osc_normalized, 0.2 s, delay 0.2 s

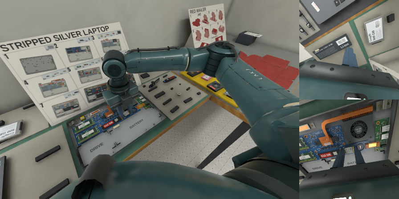R 413 -38 28, -1 0 -100, 30 -95 0, 29. L 368 369 110, -1 0 -100, 92 -38 -1, 0. Base. Head -20 46. Camera 105 -27 401, 66 -24 -72, -34 -94 0

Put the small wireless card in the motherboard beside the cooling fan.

[0.000, 0.000, 0.000, 0.000, 0.000, 0.000, 0.21, 0.000, 0.000, 0.000, 0.000, 0.000, 0.000, 0.99, 0.000, 0.000, 0.000, 0.000, 0.000]
